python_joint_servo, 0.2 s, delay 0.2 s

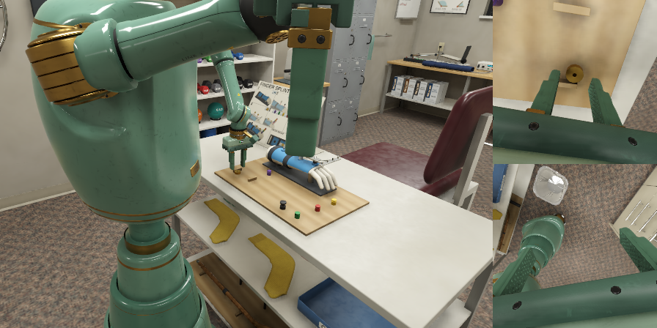R joints 109 -15 68 91 9 153 34, 397 -436 535, 0 0 -100, 0 -100 0, 110. L joints 39 92 -102 117 57 -41 12, 161 460 48, 0 1 -100, -73 -68 -1, 39. Torso joints 442. Base. Camera 397 -725 620, -15 89 -42, 98 18 3
right.servo_j([1.895, -0.270, 1.193, 1.589, 0.159, 2.666, 0.589])
right.gripper.move(0.110)
left.servo_j([0.685, 1.603, -1.772, 2.042, 0.991, -0.711, 0.218])
left.gripper.move(0.039)
torso.move(0.442)
base.move(0.000, 0.000, 0.000)

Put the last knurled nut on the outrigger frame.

left.servo_j([0.661, 1.537, -1.786, 1.971, 0.939, -0.671, 0.251])
